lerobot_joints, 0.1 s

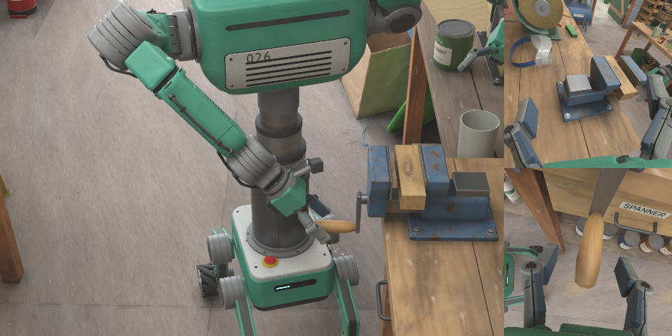R joints 125 17 36 107 0 -9 110, 512 -32 875, 18 63 -75, 96 -27 0, 70. L joints 159 -15 -42 130 -78 84 -107, 477 317 1127, 73 -59 -35, -45 -80 40, 116. Torso joints 233. Camera 1750 -423 2006, -78 16 -60, 22 97 -3
{"right_j1.pos": 124.8, "right_j2.pos": 16.7, "right_j3.pos": 36.0, "right_j4.pos": 107.2, "right_j5.pos": 0.2, "right_j6.pos": -9.5, "right_j7.pos": 110.1, "right_grip.pos": 60, "left_j1.pos": 158.8, "left_j2.pos": -14.5, "left_j3.pos": -41.7, "left_j4.pos": 129.6, "left_j5.pos": -78.4, "left_j6.pos": 83.8, "left_j7.pos": -106.8, "left_grip.pos": 100, "t1.pos": 233.0}

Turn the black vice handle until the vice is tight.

{"right_j1.pos": 123.2, "right_j2.pos": 15.5, "right_j3.pos": 36.4, "right_j4.pos": 105.9, "right_j5.pos": 0.4, "right_j6.pos": -8.8, "right_j7.pos": 109.9, "right_grip.pos": 60, "left_j1.pos": 158.7, "left_j2.pos": -14.5, "left_j3.pos": -41.7, "left_j4.pos": 129.5, "left_j5.pos": -78.4, "left_j6.pos": 83.8, "left_j7.pos": -106.8, "left_grip.pos": 100, "t1.pos": 233.0}
